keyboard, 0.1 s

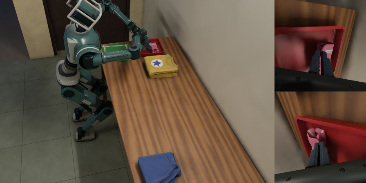R 176 1327 1854, 60 72 36, -67 69 -26, 3. L 150 1327 1946, 66 75 8, 75 -66 -1, 5. Base. Camera 1384, 3 71 70, 100 -5 0

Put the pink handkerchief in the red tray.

R> a3 f3 x3 L> a2 f2 s1 z2
